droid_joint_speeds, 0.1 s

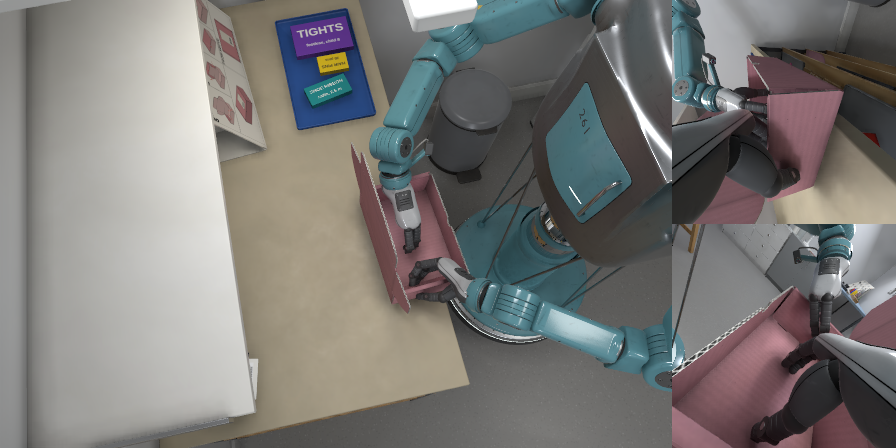R joints 49 24 -67 83 77 -58 -49, 429 -26 17, 0 2 -100, -4 100 2, 82, tips 16 -2 124, 21 95 125, 5 95 125. L joints 3 26 -24 116 37 -46 -76, 441 128 50, 71 3 -71, -5 100 0, 13, tips 15 -35 123, 19 -64 125, 4 -61 123. Torso joints 349. Base. Camera 641 353 1135, -5 -35 -94, -98 21 -2

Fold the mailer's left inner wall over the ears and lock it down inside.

[0.00, 0.00, 0.00, 0.00, 0.00, 0.00, 0.00, 0.14, 0.000, 0.000, 0.000, 0.000, 0.000, 0.000, 0.000, 0.000, 0.000, 0.01, 0.01, 0.01, 0.03, 0.00, -0.03, 0.02, 1.00, 0.000, 0.000, 0.000, 0.000, 0.000, 0.000, 0.000, 0.000, 0.000, 0.000, 0.000, 0.000, 0.00]
